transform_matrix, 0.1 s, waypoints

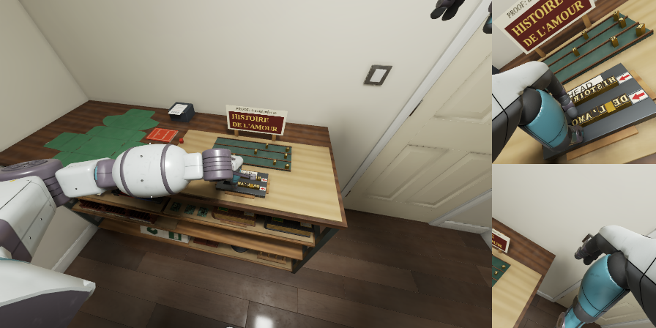R 630 -289 583, 0 0 -100, 100 0 0, 119, tips 21 -14 152, 30 130 154, 6 130 155. L 567 144 52, 0 -1 -100, -100 -7 0, 7, tips 21 -39 153, 24 -78 154, 9 -56 79. Base. Head 12 47. Camera 153 16 626, 66 14 -74, 20 -98 0
right matrix: -0.002 1.000 0.000 0.630 1.000 0.002 0.001 -0.289 0.001 0.000 -1.000 0.583; gripper: 0.119; thumb: 0.021 -0.014 0.152; index: 0.030 0.130 0.154; middle: 0.006 0.130 0.155
left matrix: 0.073 -0.997 -0.001 0.567 -0.997 -0.073 -0.007 0.144 0.007 0.001 -1.000 0.052; gripper: 0.007; thumb: 0.021 -0.039 0.153; index: 0.024 -0.078 0.154; middle: 0.009 -0.056 0.079
base: 0.000 0.000 0.000
head: 0.203 0.826

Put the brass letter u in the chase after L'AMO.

right matrix: -0.002 1.000 0.001 0.630 1.000 0.002 0.001 -0.289 0.001 0.001 -1.000 0.583
left matrix: 0.058 -0.998 -0.001 0.567 -0.998 -0.058 -0.006 0.144 0.006 0.001 -1.000 0.062; gripper: 0.009; thumb: 0.021 -0.038 0.153; index: 0.023 -0.078 0.154; middle: 0.009 -0.056 0.086
base: 0.000 -0.001 0.000
